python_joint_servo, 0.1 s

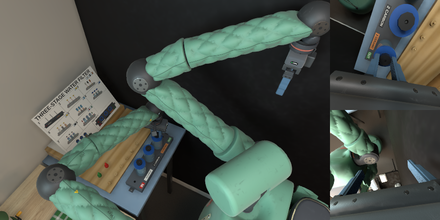R joints 124 -12 23 125 13 110 27, 102 -365 1522, 0 0 -100, 0 -100 0, 110. L joints 104 3 -100 106 -79 78 27, 550 -255 1013, 0 0 -100, 96 27 0, 28. Torso joints 651. Base. Camera 133 316 2059, 34 -54 -77, -86 -51 -2
right.servo_j([2.168, -0.202, 0.397, 2.186, 0.235, 1.925, 0.470])
right.gripper.move(0.110)
left.servo_j([1.814, 0.052, -1.737, 1.858, -1.387, 1.360, 0.473])
left.gripper.move(0.028)
torso.move(0.651)
base.move(0.000, 0.000, 0.000)

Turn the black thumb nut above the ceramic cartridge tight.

left.servo_j([1.783, 0.058, -1.709, 1.859, -1.410, 1.394, 0.007])
left.gripper.move(0.000)
